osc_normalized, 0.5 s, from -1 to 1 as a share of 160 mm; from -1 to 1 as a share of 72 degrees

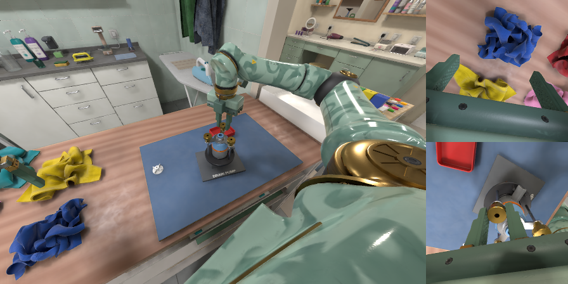R 426 -345 180, 1 0 -100, -96 -29 -1, 27. L 525 222 206, 0 0 -100, 0 100 0, 110. Base. Head -40 46. Camera 132 -52 514, 54 -44 -72, -64 -77 0

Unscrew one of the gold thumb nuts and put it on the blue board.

[0.002, 0.000, 0.001, 0.003, 0.000, 0.827, 1.00, 0.000, 0.000, 0.000, 0.000, 0.000, 0.000, -1.00, 0.000, 0.000, 0.000, 0.000, 0.000]
